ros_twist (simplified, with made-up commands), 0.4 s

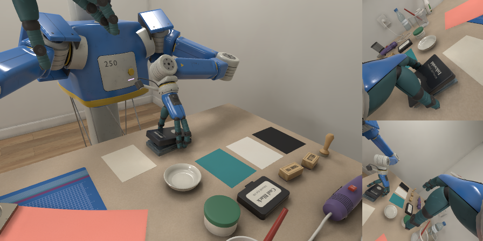R 553 -290 1106, 14 37 -92, 20 90 40, 96, tips 16 -12 123, 21 106 124, 4 106 125. L 458 -22 779, -4 -15 -99, -100 7 3, 96, tips 15 12 122, 21 -104 125, 4 -107 125. Camera 943 -427 1170, -65 60 -47, 68 74 1

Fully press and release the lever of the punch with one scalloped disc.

right_twist: {linear: {x: 0.000, y: 0.000, z: 0.000}, angular: {x: 0.00, y: 0.00, z: 0.00}}
right_gripper: {position: 0.096}
right_thumb: {thumb_x: 0.000, thumb_y: 0.000, thumb_z: 0.000}
right_index: {index_x: 0.000, index_y: 0.000, index_z: 0.000}
right_middle: {middle_x: 0.000, middle_y: 0.000, middle_z: 0.000}
left_twist: {linear: {x: 0.000, y: 0.000, z: 0.038}, angular: {x: 0.00, y: 0.00, z: 0.00}}
left_gripper: {position: 0.096}
left_thumb: {thumb_x: 0.000, thumb_y: 0.000, thumb_z: 0.000}
left_index: {index_x: 0.000, index_y: -0.003, index_z: 0.000}
left_middle: {middle_x: 0.000, middle_y: 0.000, middle_z: 0.000}
